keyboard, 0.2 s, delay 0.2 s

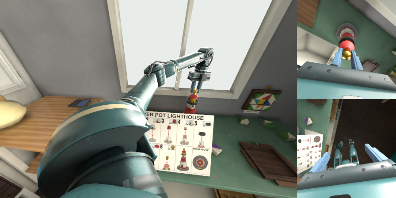R 383 140 -29, 0 100 0, 42 0 -91, 110. L 287 275 549, -1 100 -1, 99 1 17, 26. Base. Head 65 31. Camera 582, 0 52 85, 100 0 0

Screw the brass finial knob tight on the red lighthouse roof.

L> e23 x6
